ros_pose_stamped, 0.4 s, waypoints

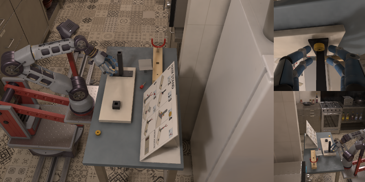R 548 24 65, 67 -4 -74, 7 100 0, 43, tips 19 -28 147, 18 30 147, -18 27 147, -18 -27 147. Base. Camera 784 -1029 1121, -6 64 -76, 100 7 -2
pose: {position: {x: 0.5482, y: 0.0242, z: 0.0648}, orientation: {x: 0.032, y: 0.931, z: -0.010, w: 0.362}}
gripper: {position: 0.0428}
thumb: {thumb_x: 0.0186, thumb_y: -0.0283, thumb_z: 0.1469}
index: {index_x: 0.0184, index_y: 0.0304, index_z: 0.1468}
middle: {middle_x: -0.0184, middle_y: 0.0272, middle_z: 0.1469}
ring: {ring_x: -0.0184, ring_y: -0.0267, ring_z: 0.1468}
base: {forward: 0.0000, left: 0.0000, turn_left: 0.000}

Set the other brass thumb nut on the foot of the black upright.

pose: {position: {x: 0.5297, y: -0.0020, z: 0.0902}, orientation: {x: 0.099, y: 0.929, z: -0.029, w: 0.354}}
gripper: {position: 0.0389}
thumb: {thumb_x: 0.0186, thumb_y: -0.0270, thumb_z: 0.1469}
index: {index_x: 0.0184, index_y: 0.0283, index_z: 0.1471}
middle: {middle_x: -0.0184, middle_y: 0.0277, middle_z: 0.1469}
ring: {ring_x: -0.0184, ring_y: -0.0264, ring_z: 0.1465}
